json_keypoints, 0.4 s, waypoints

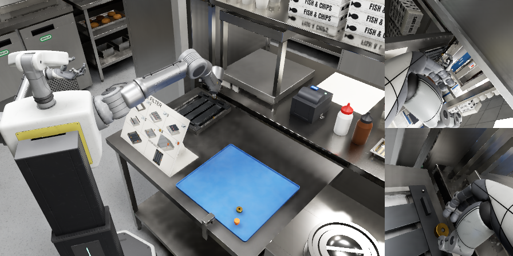R 569 -779 941, 0 -1 -100, 96 -29 0, 34, tips 14 25 134, 26 76 135, 7 76 135, -11 43 71. L 700 -57 1210, -7 -78 62, 2 63 78, 50, tips 13 -17 134, 26 -84 135, 7 -84 135, -11 -44 71. Base. Camera -1048 -313 2113, 75 -15 -65, -23 -97 -5
{"right": {"points": [568.5, -778.0, 1060.7, 542.6, -771.4, 940.6, 594.7, -787.4, 940.8], "thumb": [14.5, 25.4, 133.6], "index": [25.7, 75.9, 135.1], "middle": [6.9, 76.1, 135.0], "ring": [-10.6, 43.3, 70.9]}, "left": {"points": [708.7, 36.0, 1135.2, 700.7, -35.4, 1237.5, 699.5, -79.3, 1182.7], "thumb": [13.2, -17.4, 133.9], "index": [25.8, -83.8, 135.4], "middle": [7.0, -84.0, 134.9], "ring": [-10.6, -43.7, 70.9]}, "base": [0.0, 0.0, 0.000]}

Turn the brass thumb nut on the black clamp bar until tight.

{"right": {"points": [568.7, -779.5, 1060.8, 541.5, -783.3, 940.8, 595.3, -775.1, 940.7], "thumb": [14.5, 26.0, 133.7], "index": [25.7, 75.6, 135.1], "middle": [6.8, 75.5, 135.0], "ring": [-10.6, 43.2, 70.9]}, "left": {"points": [709.1, 35.7, 1135.3, 700.6, -35.8, 1237.6, 699.7, -79.6, 1182.7], "thumb": [12.7, -17.7, 133.6], "index": [25.8, -84.6, 135.4], "middle": [6.9, -84.8, 134.8], "ring": [-10.6, -43.9, 70.6]}, "base": [0.1, 0.1, 0.000]}
